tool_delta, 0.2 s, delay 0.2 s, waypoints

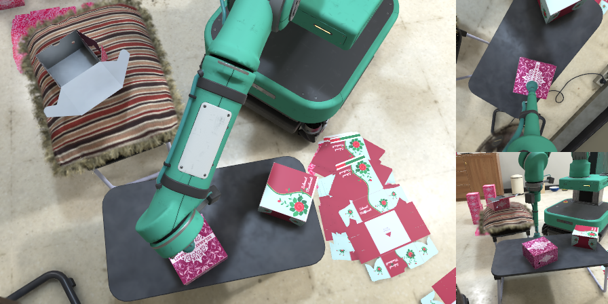R -87 917 104, 0 100 0, 83 0 -56, 40. Camera 1285, 1 94 34, 100 -1 0

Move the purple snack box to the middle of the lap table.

R501503514500500500500
